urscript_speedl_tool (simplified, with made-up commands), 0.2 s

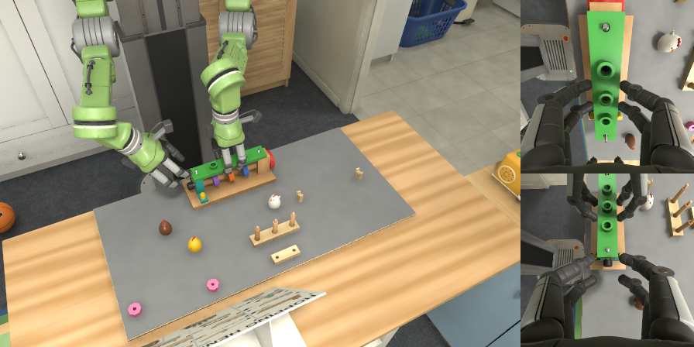R -185 741 664, 50 83 25, 45 0 -89, 34, tips 18 -25 146, 18 25 146, -18 25 146, -18 -25 146. L -66 768 719, 1 100 -1, 42 -1 -91, 38, tips 18 24 146, 18 -29 147, -18 -29 146, -18 25 147. Base. Camera 869, 2 75 66, 100 -2 0

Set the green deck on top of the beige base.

right: speedl(in_tool([0.000, 0.000, 0.000, 0.00, 0.00, 0.00]), a=5)
right: rq_move(186)
right: set_thumb([0.000, 0.000, 0.000])
right: set_index([0.000, 0.000, 0.000])
right: set_middle([0.000, 0.000, 0.000])
right: set_ring([0.000, 0.000, 0.000])
left: speedl(in_tool([0.000, 0.000, 0.000, 0.00, 0.00, 0.00]), a=5)
left: rq_move(174)
left: set_thumb([0.000, 0.014, 0.002])
left: set_index([0.000, -0.011, 0.002])
left: set_middle([0.000, -0.011, 0.001])
left: set_ring([0.000, 0.012, 0.002])
set_base([0.000, 0.000, 0.00])
